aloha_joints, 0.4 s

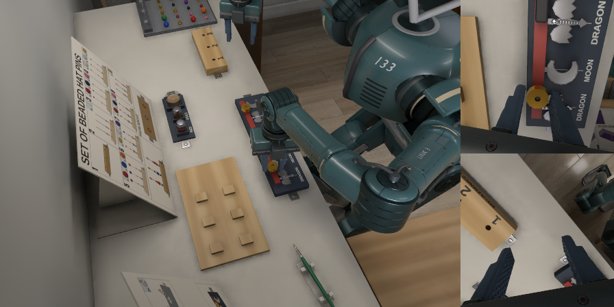R joints 130 74 -110 122 -72 99 -15, 347 -315 132, 1 0 -100, -89 46 -1, 60. L joints 107 34 -103 117 -79 81 161, 381 99 46, 1 0 -100, -99 16 -1, 30. Torso joints 248. Base. Camera 612 661 843, -14 -61 -78, -97 25 -3
[1.867, 0.600, -1.794, 2.033, -1.384, 1.414, 2.805, 0.27, 2.260, 1.289, -1.921, 2.136, -1.251, 1.735, -0.256, 0.55, 0.248, 0.000, 0.000, 0.000]

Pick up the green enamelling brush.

[1.865, 0.601, -1.792, 2.034, -1.384, 1.415, 2.789, 0.19, 2.260, 1.289, -1.921, 2.136, -1.251, 1.735, -0.256, 0.55, 0.248, 0.000, 0.000, 0.000]
